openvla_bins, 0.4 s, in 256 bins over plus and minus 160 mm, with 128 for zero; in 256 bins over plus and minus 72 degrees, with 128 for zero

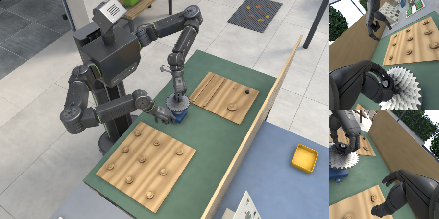R -2 56 1299, 4 62 78, 100 0 -5, 60, tips 12 3 105, 20 76 105, 5 76 105, -8 34 55, -18 33 50. L 70 -71 1444, 5 62 78, -16 -77 62, 34, tips 13 -17 104, 20 -63 105, 5 -64 105, -8 -34 51, -18 -33 46. Base. Camera 1259, -4 -62 -78

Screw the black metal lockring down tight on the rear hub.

128 128 128 128 128 128 188 128 128 128 128 128 128 128 128 128 128 128 128 128 128 128 128 128 128 131 175 188 60 128 128 128 128 128 128 128 128 128 128 128 126 128 127 127 128 128 128
